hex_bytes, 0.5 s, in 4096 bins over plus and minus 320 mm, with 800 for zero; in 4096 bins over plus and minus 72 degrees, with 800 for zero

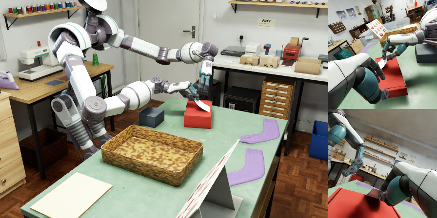R 187 703 1714, 70 71 -10, 64 -68 -35, 0, tips 22 51 153, 25 67 154, 9 55 79. L 235 680 1862, -22 97 -5, -8 4 100, 30, tips 22 -33 153, 30 -83 155, 6 -83 154. Base. Camera 843, 0 41 91, 100 0 0

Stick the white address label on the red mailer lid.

7CF73783A7FE7FD800FFF8008008008008008008008008007C45568E079389A915C09800800800800800800800800800800800800
